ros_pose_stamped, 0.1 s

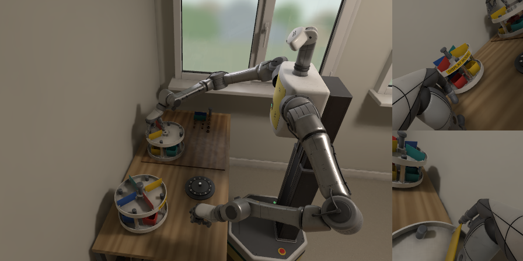R 774 -81 173, -6 10 -99, 76 65 2, 72, tips 9 -11 133, 17 107 136, 7 48 73, -11 45 65. L 440 476 147, 20 -5 -98, -94 27 -21, 12, tips 16 -31 122, 18 -72 124, 7 -47 80, -11 -43 71. Base. Camera 394 1145 1129, 9 -80 -59, -99 -12 2
right_pose: {position: {x: 0.7741, y: -0.0806, z: 0.1727}, orientation: {x: -0.420, y: -0.906, z: -0.033, w: 0.047}}
right_gripper: {position: 0.0719}
right_thumb: {thumb_x: 0.0087, thumb_y: -0.0107, thumb_z: 0.1327}
right_index: {index_x: 0.0169, index_y: 0.1072, index_z: 0.1358}
right_middle: {middle_x: 0.0065, middle_y: 0.0477, middle_z: 0.0733}
right_ring: {ring_x: -0.0109, ring_y: 0.0451, ring_z: 0.0653}
left_pose: {position: {x: 0.4401, y: 0.4762, z: 0.1474}, orientation: {x: -0.600, y: 0.793, z: -0.083, w: 0.065}}
left_gripper: {position: 0.0124}
left_thumb: {thumb_x: 0.0165, thumb_y: -0.0309, thumb_z: 0.1218}
left_index: {index_x: 0.0178, index_y: -0.0718, index_z: 0.1238}
left_middle: {middle_x: 0.0066, middle_y: -0.0471, middle_z: 0.0800}
left_ring: {ring_x: -0.0107, ring_y: -0.0434, ring_z: 0.0712}
base: {forward: 0.0000, left: 0.0000, turn_left: 0.000}

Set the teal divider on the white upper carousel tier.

right_pose: {position: {x: 0.7733, y: -0.0807, z: 0.1746}, orientation: {x: -0.420, y: -0.906, z: -0.033, w: 0.047}}
right_gripper: {position: 0.0735}
right_thumb: {thumb_x: 0.0083, thumb_y: -0.0105, thumb_z: 0.1328}
right_index: {index_x: 0.0166, index_y: 0.1123, index_z: 0.1342}
right_middle: {middle_x: 0.0066, middle_y: 0.0477, middle_z: 0.0793}
right_ring: {ring_x: -0.0109, ring_y: 0.0441, ring_z: 0.0703}
left_pose: {position: {x: 0.4399, y: 0.4762, z: 0.1475}, orientation: {x: -0.599, y: 0.793, z: -0.083, w: 0.066}}
left_gripper: {position: 0.0118}
left_thumb: {thumb_x: 0.0162, thumb_y: -0.0301, thumb_z: 0.1218}
left_index: {index_x: 0.0178, index_y: -0.0715, index_z: 0.1237}
left_middle: {middle_x: 0.0064, middle_y: -0.0477, middle_z: 0.0796}
left_ring: {ring_x: -0.0107, ring_y: -0.0432, ring_z: 0.0710}
base: {forward: -0.0001, left: 0.0001, turn_left: 0.000}
